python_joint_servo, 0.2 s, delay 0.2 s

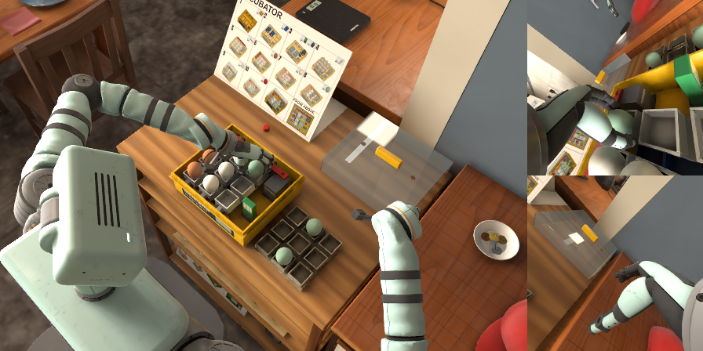R joints 53 60 -29 103 83 -100 72, 560 -280 1044, 0 0 -100, 100 0 0, 81, tips 12 -9 103, 18 87 105, 3 88 105. L joints 72 62 -82 107 61 -31 43, 520 116 934, 14 -15 -98, -69 69 -20, 56, tips 13 -3 105, 18 -72 105, 4 -71 105. Torso joints 280. Base. Camera 6 -380 1999, 40 37 -84, 68 -74 0
right.servo_j([0.917, 1.041, -0.504, 1.795, 1.451, -1.743, 1.248])
right.gripper.move(0.081)
right.move_thumb(0.012, -0.009, 0.103)
right.move_index(0.018, 0.087, 0.105)
right.move_middle(0.003, 0.088, 0.105)
left.servo_j([1.258, 1.087, -1.425, 1.863, 1.073, -0.538, 0.753])
left.gripper.move(0.056)
left.move_thumb(0.013, -0.003, 0.105)
left.move_index(0.018, -0.072, 0.105)
left.move_middle(0.004, -0.071, 0.105)
torso.move(0.280)
base.move(0.000, 0.000, 0.000)

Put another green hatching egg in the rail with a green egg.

right.servo_j([0.921, 1.044, -0.502, 1.796, 1.456, -1.746, 1.250])
right.move_index(0.018, 0.087, 0.104)
left.servo_j([1.376, 1.087, -1.453, 1.899, 1.165, -0.613, 0.803])
left.gripper.move(0.052)
left.move_thumb(0.013, -0.007, 0.105)
left.move_index(0.017, -0.072, 0.105)
left.move_middle(0.004, -0.072, 0.105)
torso.move(0.278)
